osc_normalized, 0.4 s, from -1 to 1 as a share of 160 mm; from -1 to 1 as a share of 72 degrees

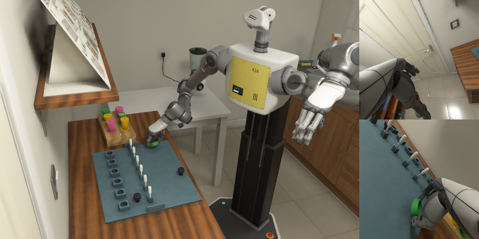R 415 -360 913, -1 -24 -97, 98 -20 4, 28, tips 13 19 134, 17 78 135, 7 48 68, -11 47 60. L 509 484 1426, 0 0 -100, -100 0 0, 104, tips 9 10 133, 25 -112 135, 7 -113 135, -11 -113 131. Base. Camera 1328 794 1901, -60 -63 -49, -73 68 2

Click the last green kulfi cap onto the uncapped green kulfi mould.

[0.059, 0.155, 0.001, 0.204, -0.020, 0.027, 0.75, 0.000, 0.000, 0.000, 0.000, 0.000, 0.000, 0.000, 0.000, 0.000, 0.000, 0.000, 0.000, -0.001, -0.002, 0.001, 0.000, 0.000, 0.000, -1.00, 0.000, 0.000, 0.000, 0.000, 0.000, 0.000, 0.000, 0.000, 0.000, 0.000, 0.000, 0.000, 0.000, 0.000, 0.000]
